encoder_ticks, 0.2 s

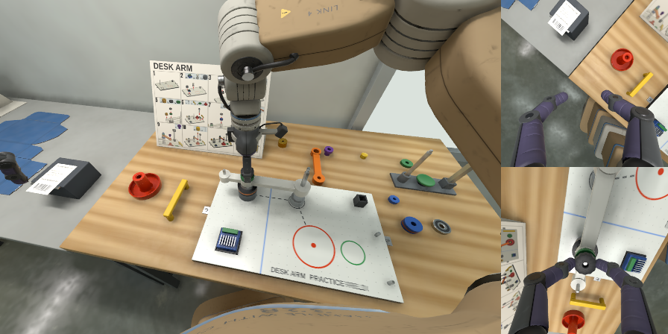R joints 119 -1 -114 82 -71 30 5, 411 -79 950, 0 -1 -100, -98 22 0, 28, tips 0 -21 145, 0 23 146. L joints 157 47 -125 125 -81 25 -92, 360 355 1078, 28 10 -95, 35 -94 0, 52, tips 0 34 146, 0 -34 146. Torso joints 456. Base. Head -13 49. Camera 102 -17 1322, 64 -15 -75, -22 -98 0
3405,2036,755,2983,1245,2393,2105,28,0,-21,145,0,23,146,3837,2588,623,3471,1128,2335,1003,52,0,34,146,0,-34,146,456,0,0,2048,1903,2602

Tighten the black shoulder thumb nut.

3402,2038,764,2981,1243,2391,2447,13,0,7,133,0,-15,127,3837,2588,623,3470,1128,2335,1002,52,0,35,146,0,-34,146,456,0,0,2048,1904,2602
